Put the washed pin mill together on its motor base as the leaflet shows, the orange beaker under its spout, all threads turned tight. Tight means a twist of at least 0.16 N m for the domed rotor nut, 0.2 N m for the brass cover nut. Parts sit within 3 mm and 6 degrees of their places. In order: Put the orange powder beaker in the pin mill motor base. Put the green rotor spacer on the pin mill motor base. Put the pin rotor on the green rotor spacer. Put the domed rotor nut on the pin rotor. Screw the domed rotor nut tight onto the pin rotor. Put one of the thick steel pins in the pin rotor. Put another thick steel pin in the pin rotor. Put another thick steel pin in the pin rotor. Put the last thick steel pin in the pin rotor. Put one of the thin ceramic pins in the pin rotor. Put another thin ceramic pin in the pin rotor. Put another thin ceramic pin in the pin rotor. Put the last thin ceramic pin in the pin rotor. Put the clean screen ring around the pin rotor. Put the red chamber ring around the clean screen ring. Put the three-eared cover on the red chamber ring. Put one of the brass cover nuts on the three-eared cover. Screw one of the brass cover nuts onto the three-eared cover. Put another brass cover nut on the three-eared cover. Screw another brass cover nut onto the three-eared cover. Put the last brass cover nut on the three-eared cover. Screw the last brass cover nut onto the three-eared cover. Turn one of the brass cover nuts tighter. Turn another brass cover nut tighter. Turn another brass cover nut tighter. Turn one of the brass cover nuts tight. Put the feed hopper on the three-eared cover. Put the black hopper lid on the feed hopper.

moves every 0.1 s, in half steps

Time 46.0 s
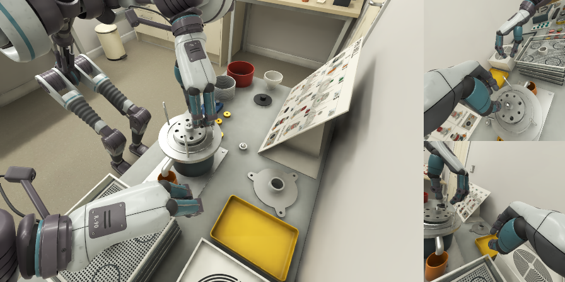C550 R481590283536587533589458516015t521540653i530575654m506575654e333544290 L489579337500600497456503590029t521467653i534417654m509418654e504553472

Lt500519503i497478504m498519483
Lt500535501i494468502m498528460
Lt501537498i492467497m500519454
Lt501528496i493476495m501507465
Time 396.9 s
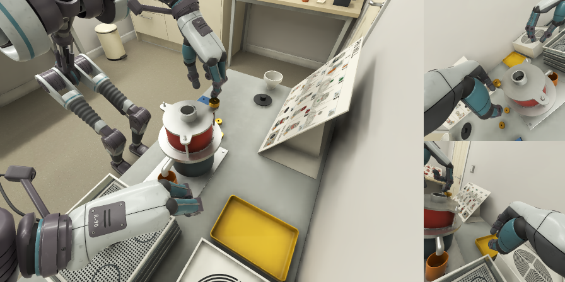C550 R481590284536587533589458516015t521540653i530576654m506575654e333544290 L494577360502600500424502565028t521477653i522412654m509445592e499512491

L519502464e497500473
L490500456i500499500e492494456
L468498461i500501500e491492458
L455500476i500503500e491490469
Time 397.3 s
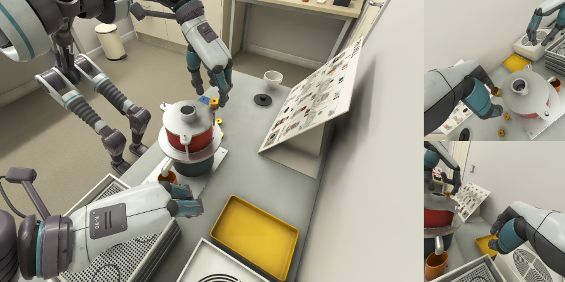C550 R482590283536587533589458516015t521540653i530576654m506575654e333544290 L496577352502600500424501565033t521477653i521402655m509445592e498512483

L446500495i501506500e492488482
L455500517i501508499e498492505
L478500535i501509499e504496529
L507500543i500503500e508502544
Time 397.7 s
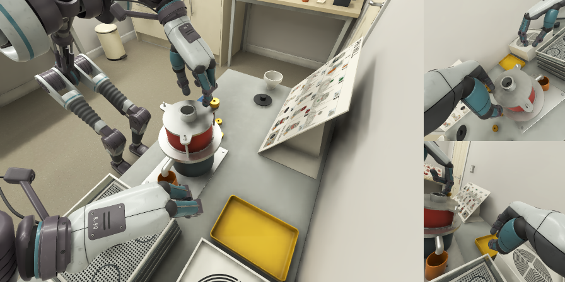C550 R481590283536587533589458516015t521540653i530576654m506575654e333544290 L487577354502600500424502565030t521478653i522409654m509445592e497511483

L532500539i499499500e508504544
L545500524e509510535
L553500508i499494501e506510519
L544502496i499492501e503506507
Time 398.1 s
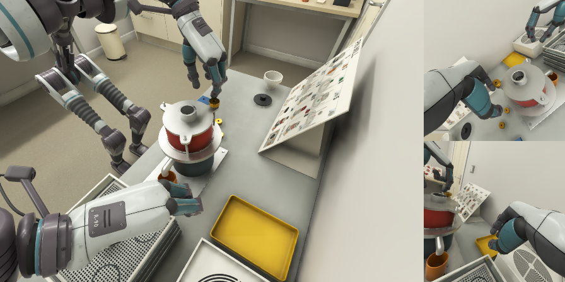C550 R481590284536587533589458516015t521540653i530576654m506575654e333544290 L495577360502600500424502565029t521477653i522410654m509445592e499512490

L524502494e502502504
Li500499500
Li500501500
hold
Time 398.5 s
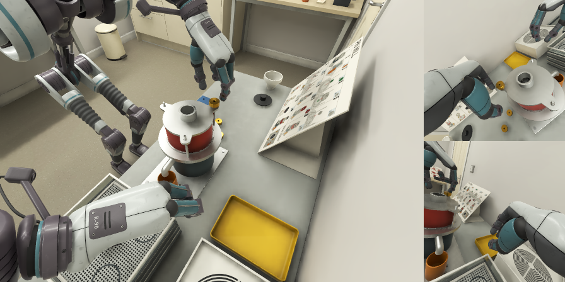C550 R481590283536587533589458516015t521540653i530576654m506575654e333544290 L498577359502600500424502565031t521477653i521405655m509445592e499512491

L500500489i500501500
L496502471
L485502459
L470502461
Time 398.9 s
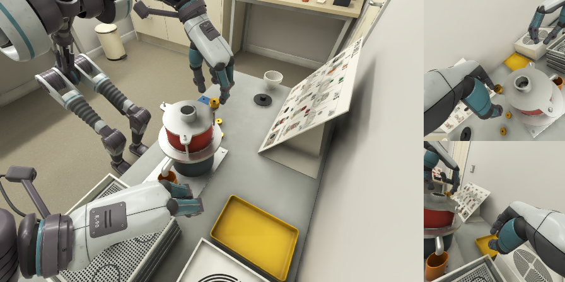C550 R482590284536588533589458516015t521540653i530576654m506575654e333544290 L498577356502600500424501565031t521477653i521406655m509445592e499513486

L454500474e490490467
L444498491i501506499e490484482
L452498516i501508499e494486502
L479498537i501509499
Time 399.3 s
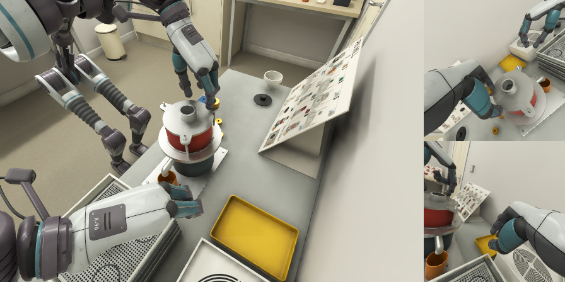C550 R481590283536587533589458516015t521540653i530576654m506575654e333544290 L488577352502600500424502565031t521477653i522406654m509445592e497510481

L510498544i500502500
L533500538i500499500
L544502522i499497501
L553502506i499494501e506510519
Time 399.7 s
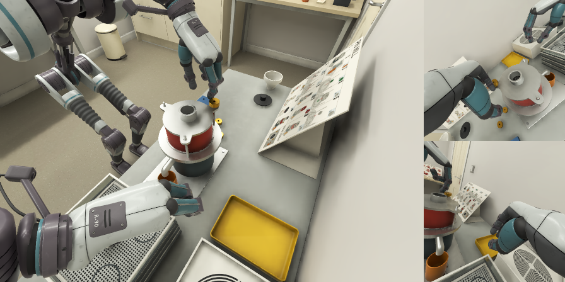C550 R481590284536587533589458516015t521540653i530576654m506575654e333544290 L493577360502600500424502565028t521477653i523413654m509445592e499512490

L542500487i498492501e501504497
L520502465i499493501e497500473
L490502456i500499500e494498455
L470500461i500502500e492496456
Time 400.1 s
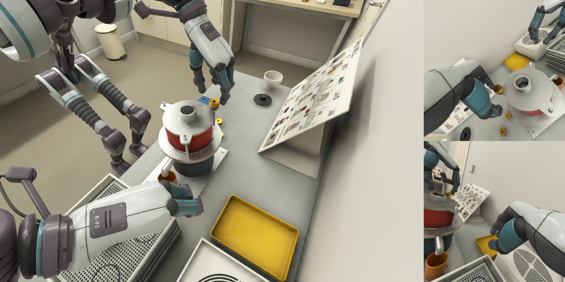C550 R482590283536588533589458516015t521540653i530576654m506575654e333544290 L497577354502600500424501565032t521477653i521404655m509445592e499512485

L455500476e491490469
L445500493i501506499
L454498515i501509499
L478500535i501509499
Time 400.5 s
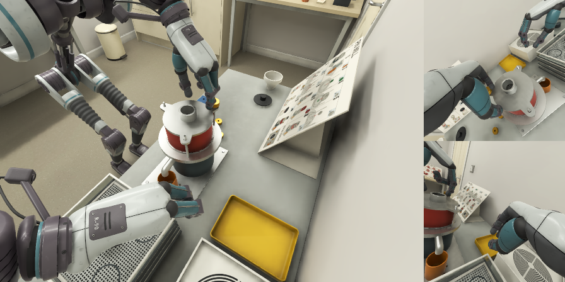C550 R481590283536587533589458516015t521540653i530576654m506575654e333544290 L488577352502600500424502565031t521477653i522406654m509445592e497511481

L508498544i500503500
L532500539i499499500e508504544
L547500524i499497500e505504533
L553502506i499494501e506510519
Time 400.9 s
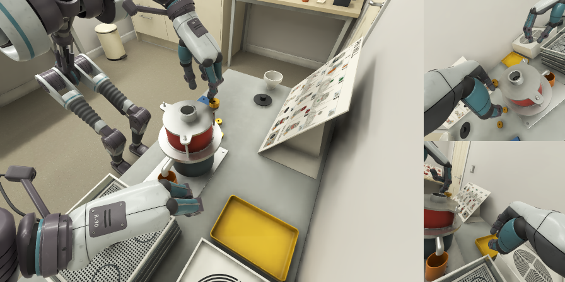C550 R482590284536587533589458516015t521540653i530576654m506575654e333544290 L493577360502600500424502565028t521477653i522413654m509445592e499511490

L541500485i499492501e503508497
L518502466i499496500e498504470
L491502458i500501500e494496459
L470500461
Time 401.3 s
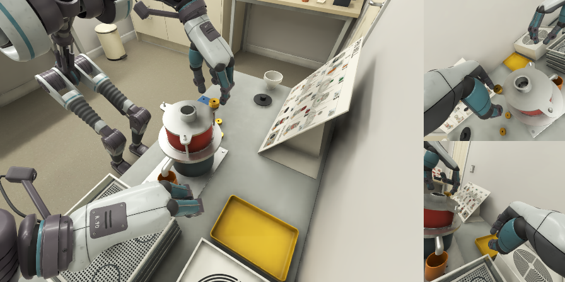C550 R482590283536588533589458516015t521540653i530576654m506575654e333544290 L497577354502600500424501565032t521477653i521404655m509445592e499512485

L454498474
L445500493
L455500517i501508499
L479500537i501509499
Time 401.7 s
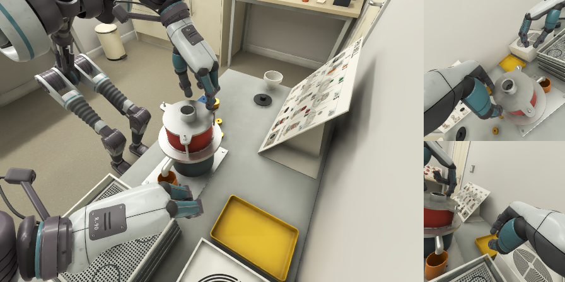C550 R481590283536587533589458516015t521540653i530576654m506575654e333544290 L488577352502600500424502565031t521477653i522406655m509445592e497511481

L508498544i500503500e505496543
L532500539i499499500e506500545
L545500524i499496500e506506534
L553502506e506510519
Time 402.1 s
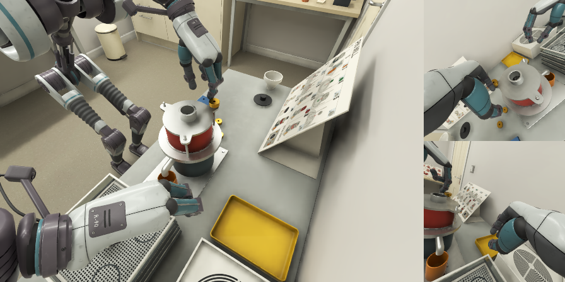C550 R481590284536587533589458516015t521540653i530576654m506575654e333544290 L491577360502600499424502565028t521477653i522412654m509445592e499512490

L544500496i499493501
L522502495
Li500499500
Li500501500
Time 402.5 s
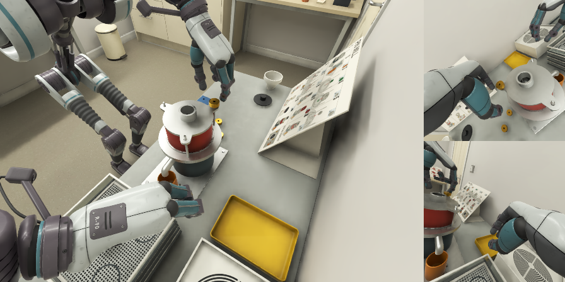C550 R482590283536587533589458516015t521540653i530576654m506575654e333544290 L498577359502600500424501565031t521477653i521406655m509445592e499513490

hold
L500500489
L498500470
L486500458
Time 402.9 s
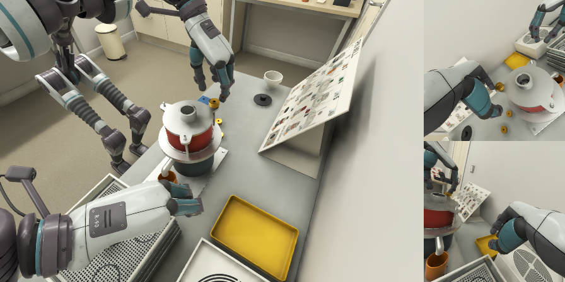C550 R482590284536588533589458516015t521540653i530576654m506575654e333544290 L498577357502600500424502565031t521477653i521406655m509445592e499513488

L470502461e491492458
L454500474
L443498494i501505500
L452500516i501508499
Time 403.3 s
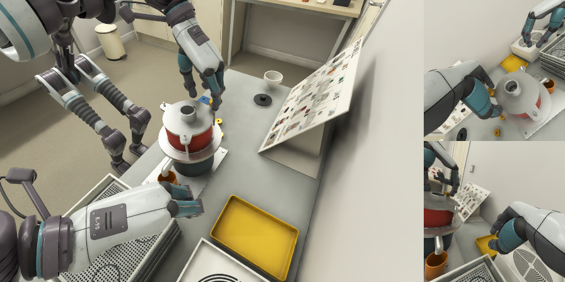C550 R482590283536587533589458516015t521540653i530576654m506575654e333544290 L490577351502600500424502565034t521477653i521401655m509445592e497511481

L478500535i501509499
L510498544i500503500e505496543
L533500538i499499500e507500547
L545500524
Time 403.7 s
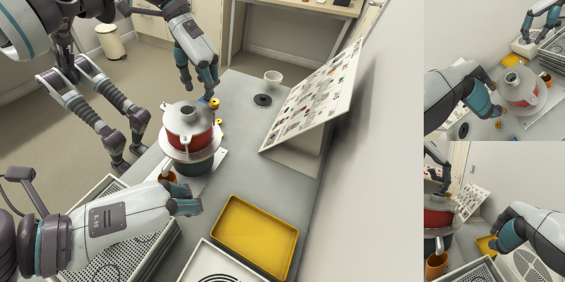C550 R481590284536587533589458516015t521540653i530576654m506575654e333544290 L490577359502600499424502565028t521478653i522412654m509445592e498511488

L553502506i499494501
L541500485i499492501
L518502466i499496500
L491502458i500500499e494496459
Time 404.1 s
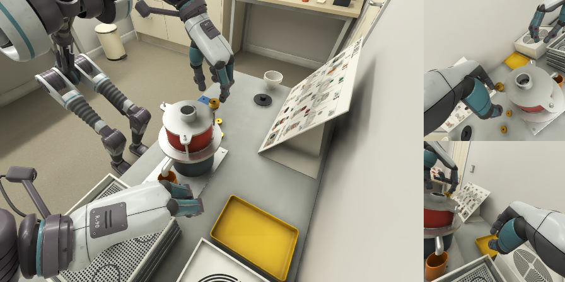C550 R482590283536588533589458516015t521540653i530576654m506575654e333544290 L498577357502600500424501565031t521477653i521405655m509445592e499513488

L470500461i500501500e489490455
L454498474i500503500e490488467
L445500493i501506500e493490483
L455500517i501508500e496488506
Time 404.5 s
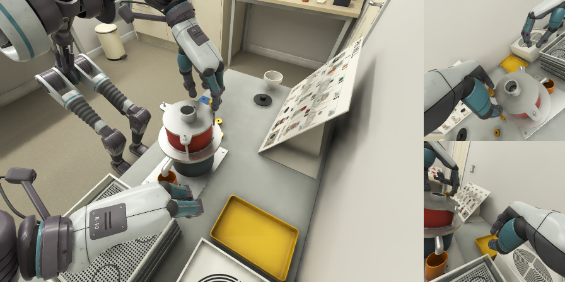C550 R482590283536587533589458516015t521540653i530576654m506575654e333544290 L490577351502600500424502565034t521477653i521401655m509445592e497511481

L479500537i501509500
L507498543i500503500
L532500539i499499500
L545502524i499497500
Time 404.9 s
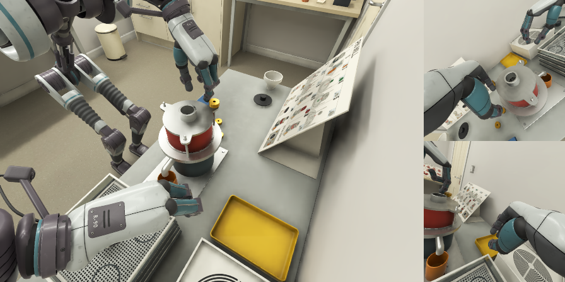C550 R481590284536587533589458516015t521540653i530576654m506575654e333544290 L489577358502600499424502565029t521478653i522411655m509445592e498511488

L553502508i499494500
L544502486i499492500e502504499
L520502465
L490500456i500499500
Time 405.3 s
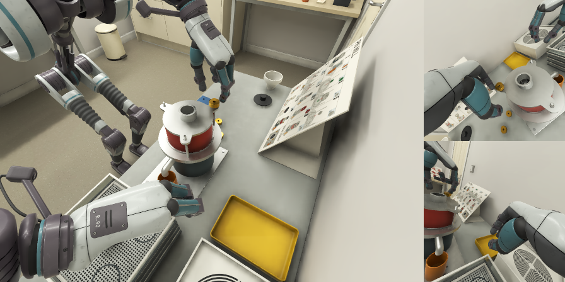C550 R482590284536588533589458516015t521540653i530576654m506575654e333544290 L498577358502600500424501565031t521477653i522406654m509445592e499513488

L468500461i500501500
L455500476
L445500493i501506500e491484484
L454498515i501508500
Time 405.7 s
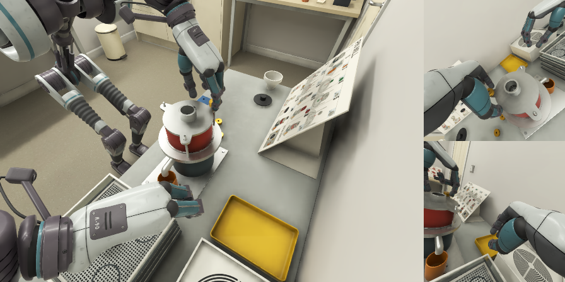C550 R482590283536587533589458516015t521540653i530576654m506575654e333544290 L491578351502600500424501565034t521477653i521401655m509445592e497511481

L476498536i500509500
L508500544i500503500
L532500541i500499500
L547500524e506504534
